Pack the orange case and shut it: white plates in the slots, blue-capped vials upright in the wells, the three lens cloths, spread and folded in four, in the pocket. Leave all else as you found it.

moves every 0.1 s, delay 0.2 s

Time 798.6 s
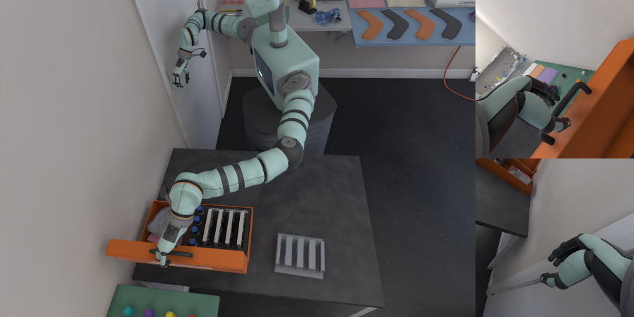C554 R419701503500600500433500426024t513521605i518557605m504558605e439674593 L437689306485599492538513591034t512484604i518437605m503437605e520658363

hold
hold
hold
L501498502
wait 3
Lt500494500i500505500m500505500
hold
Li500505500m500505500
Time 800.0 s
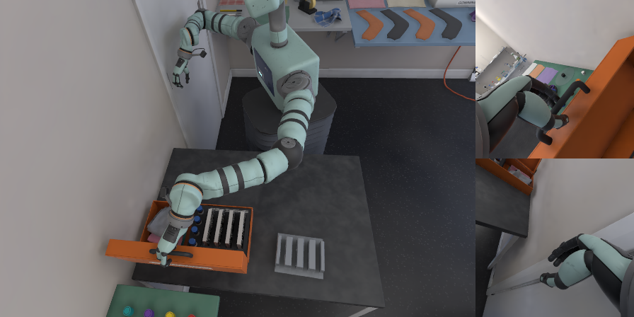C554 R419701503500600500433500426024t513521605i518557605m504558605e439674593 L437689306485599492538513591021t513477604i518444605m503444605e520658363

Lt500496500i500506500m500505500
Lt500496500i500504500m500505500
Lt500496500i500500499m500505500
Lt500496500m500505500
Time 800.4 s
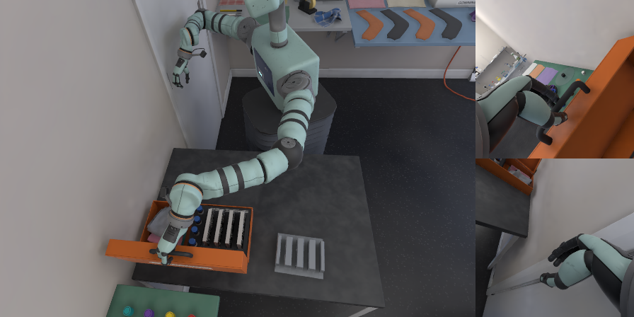C554 R419701503500600500433500426024t513521605i518557605m504558605e439674593 L437689306485599492538513591011t513473604i518449606m503450605e520658363

Lt500496500m500505500
Lt500495500m500505500
Lt500496499i500504499m500501499
Lt501492497i500507498m500502498
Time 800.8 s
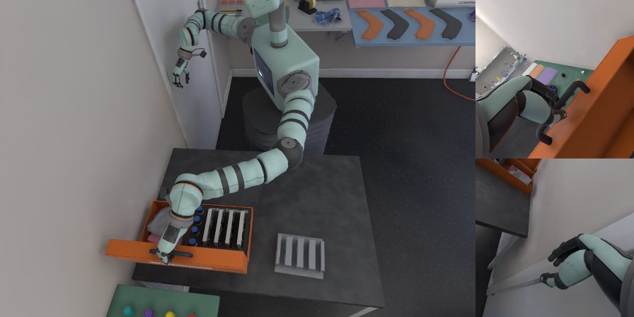C554 R419701503500600500433500426024t513521605i518557605m504558605e439674593 L437689306485599492538513591006t513469605i518448605m503455606e520658363

Lt501489495i499509497m500503497
hold
Lt501488496i499509498m500504498
Li500508498
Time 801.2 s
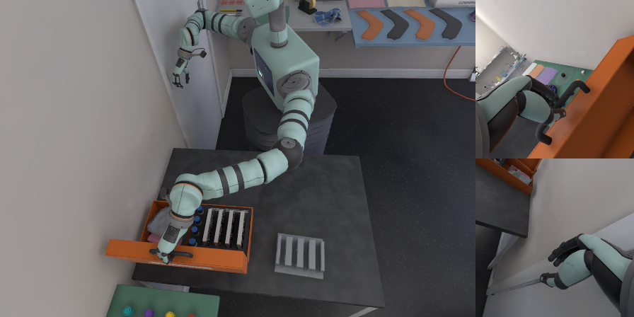C554 R419701503500600500433500426024t513521605i518557605m504558605e439674593 L437689306485599492538513591002t513468604i517450605m503456605e520658363

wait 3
L501496502
L501495502
hold
Lt500487495
hold
Li499508497
L501495503
L502494506
L502493510
L503493515
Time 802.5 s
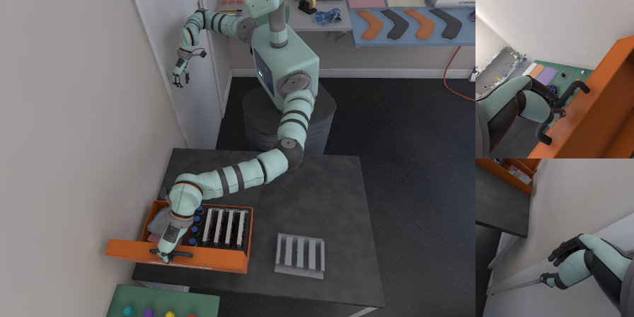C554 R419701503500600501433500426024t513521605i518557605m504558605e439674593 L437689307485599492538513591002t513468604i517451605m503456605e521657363

L503492519499500500500
L503492520
L503493520
L503492520500500500500
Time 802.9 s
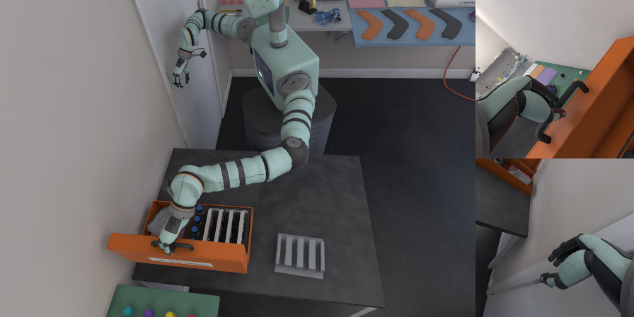C554 R419701503500600500433500426024t513521605i518557605m504558605e439673593 L437688313485598490538515591002t513467604i517451605m503456605e524656362

L503492520
L504493520499500500500
L504494520
L503495521
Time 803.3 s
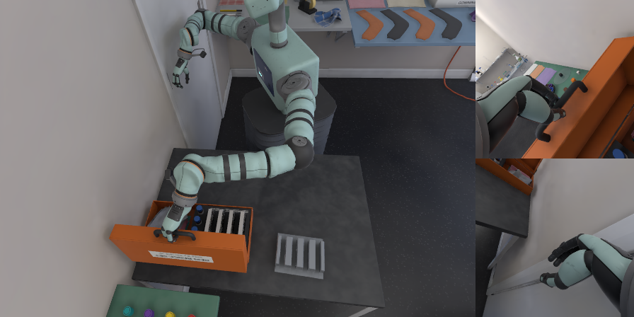C554 R419701502500600501433500426024t513521605i518557605m504558605e439674593 L438687320485598490538515591002t513468604i517451605m503456605e527655362

L503495521
L503495520
L503496520499500500500
L503497521
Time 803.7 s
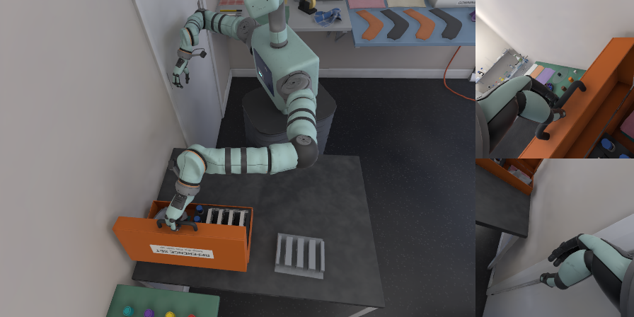C554 R419701502500600501433500426024t513521605i518557605m504558605e439673593 L439687328485598489538516591002t513468604i517451605m503456605e530654362

L504497521
L504498521t499487495m501503499
L503498521499500500500
L503499520
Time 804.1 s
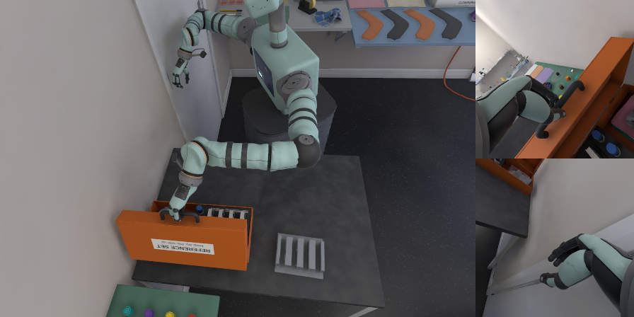C554 R419701502500600501433500426024t513521605i518557605m504558605e439673593 L440689336485598488538517591002t513468604i517451605m503456605e532653362

L503500520
L503501520
L503502521499501500500
L503503520
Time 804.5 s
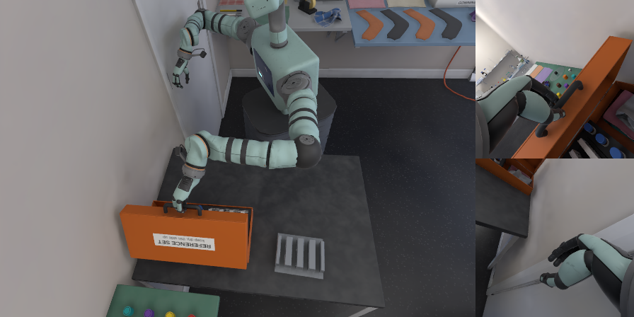C554 R419701502500600501433500426024t513521605i518557605m504558605e439673593 L441691343485598487537518591002t512468604i517450605m504456606e532653362

L503503520499500500500e495498501
L503504520499500499500
L503504519499501499500
L503505518498501500500
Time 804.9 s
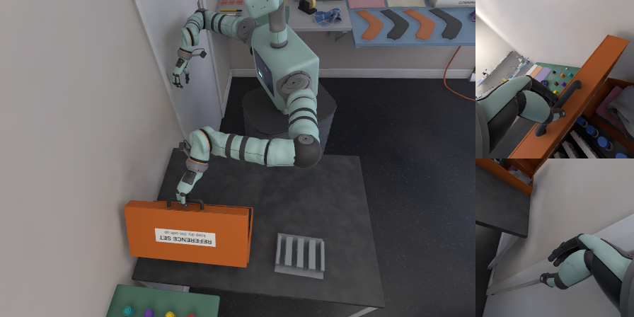C554 R419702502500600501433500426024t513521605i518557605m504558605e439674593 L442695350485598485538520590002t512467604i517450605m504456606e531653362

L503506518
L503506518499500500500
L503507518499500500500t500489496i501510497
L503508518498500500500
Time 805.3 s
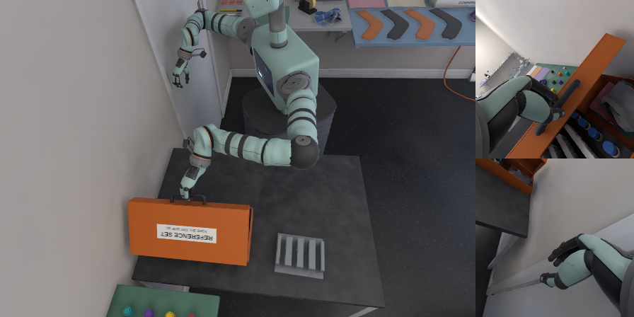C554 R419701502500600501433500426024t513521605i518557605m504558605e439674593 L443699357484597482538523590002t512466604i517449605m504456606e530654362

L503508517
L502509517
L502510517499501500500
L502510516498501500500
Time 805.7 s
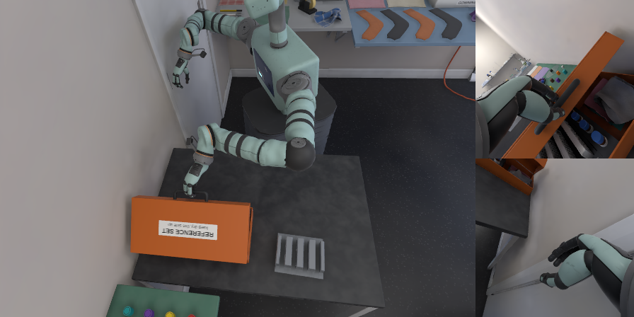C554 R419701502500600501433500426024t513521605i518557605m504558605e439674593 L443705362484597480537524590001t512466604i518449606m504456606e527657362

L502510515498500499500
L502511515498500499500
L502512514498501500500t500491496i499511496m500504498
L502512514498501500500
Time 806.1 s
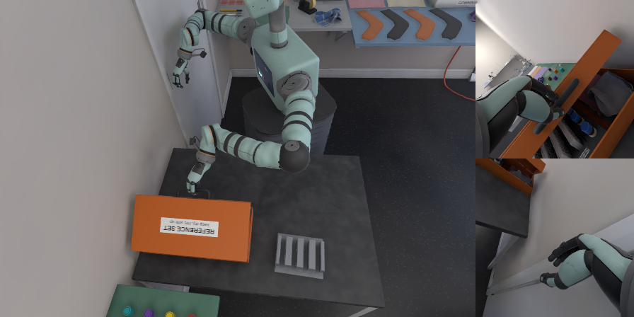C554 R419701502500600501433500426024t513521605i518557605m504558605e439674593 L444711367484596477537527589000t512465604i519449606m504456605e524660362

L502513513498500500500
L502513513497500500500
L502513512
L502514512498501500500
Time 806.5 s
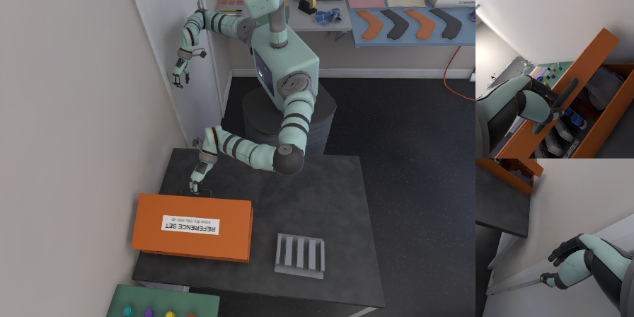C554 R419701502500600501433500426024t513521605i518557605m504558605e439674593 L444718371483595474537531588000t512465603i518450605m503457605e520664362

L502514511497501499500
L501513510
L502511509498500500500
L502508507t501493497i499511496m500502499
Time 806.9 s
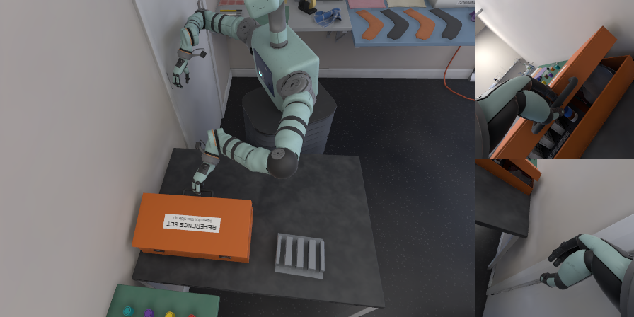C554 R419701502500600501433500426024t513521605i518557605m504558605e439674593 L444725374483594471537533587000t512464603i518450605m503457605e517668363

L501505506
hold
hold
hold
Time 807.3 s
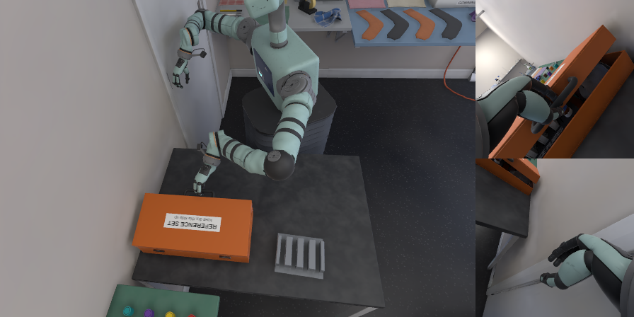C554 R419701502500600501433500426024t513521605i518557605m504558605e439674593 L445728375483594470537535586000t512464603i518450605m503457605e515671363

L501499504
L501500504
L500501504499501499500
L500502504
L500503504
